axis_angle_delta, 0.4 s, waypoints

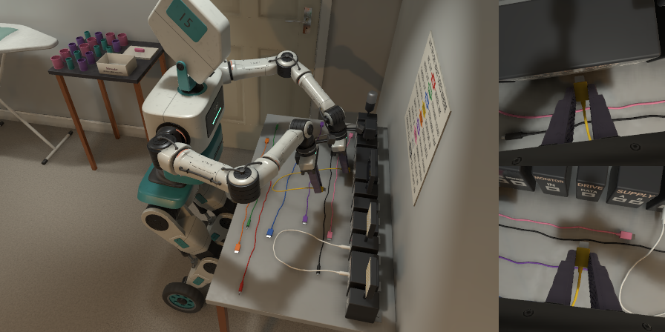R 532 -85 137, 30 0 -95, 0 -100 0, 19. L 631 134 48, 29 0 -96, 0 -100 0, 19. Base. Camera 535 -1110 1159, -18 72 -68, 98 22 -2

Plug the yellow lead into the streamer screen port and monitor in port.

right position: 0.0 0.0 0.0; gripper: 0.0
left position: 1.4 0.1 0.1; rotation: 0.20 -0.97 0.13 0.4; gripper: 0.0
base: 0.0 0.0 0.0
